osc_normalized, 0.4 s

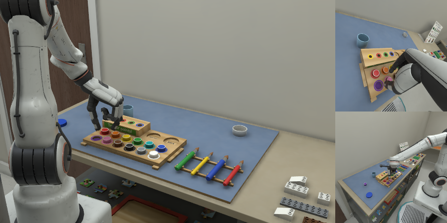R 506 116 83, -5 7 -100, 58 -81 -9, 19, tips 21 38 177, 22 95 178, 9 62 105, -14 57 93, -31 56 85. Base. Camera -510 -579 677, 84 37 -41, 41 -91 1

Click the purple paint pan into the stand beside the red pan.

[0.402, 0.412, 0.083, -0.037, -0.024, -0.002, 0.65, 0.000, 0.000, 0.000, 0.000, 0.000, 0.000, 0.000, 0.000, 0.000, 0.000, 0.000, 0.000, 0.000, 0.000, 0.000, 0.000, 0.000, 0.000]
